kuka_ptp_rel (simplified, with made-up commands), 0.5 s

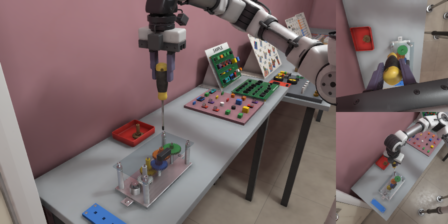R joints 8 108 -71 104 -68 104 -18, 553 326 1060, 1 -2 -100, -88 -48 0, 33. Torso joints 591. Base. Camera 12 692 1275, 73 -52 -44, -58 -82 1

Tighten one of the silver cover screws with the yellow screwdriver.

PTP_REL {A1 0.84, A2 -0.17, A3 0.51, A4 1.10, A5 -0.20, A6 -0.72, A7 -62.06}
GRIP(23.6)
